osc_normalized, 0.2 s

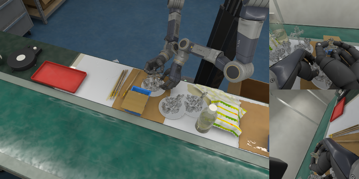R 422 101 134, 38 92 7, 92 -37 -11, 8, tips 17 29 107, 18 61 108, 6 44 67, -10 42 59, -22 40 53. L 375 104 36, 57 -20 -80, -33 -94 0, 22, tips 15 -28 124, 21 -65 125, 4 -66 125, -13 -59 122, -28 -62 109. Camera 788 686 934, -24 -54 -81, -91 41 -1

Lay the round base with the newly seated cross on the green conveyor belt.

[-0.004, 0.011, -0.004, -0.021, 0.001, -0.005, 0.90, 0.000, 0.000, 0.000, 0.000, 0.000, 0.000, 0.000, 0.000, 0.000, 0.000, 0.000, 0.000, 0.000, 0.000, 0.000, 0.000, 0.000, 0.000, 0.000, 0.000, 0.000, 0.85, 0.000, 0.000, 0.000, 0.000, 0.000, 0.000, 0.000, 0.000, 0.000, 0.000, 0.000, 0.000, 0.000, 0.000, 0.000]
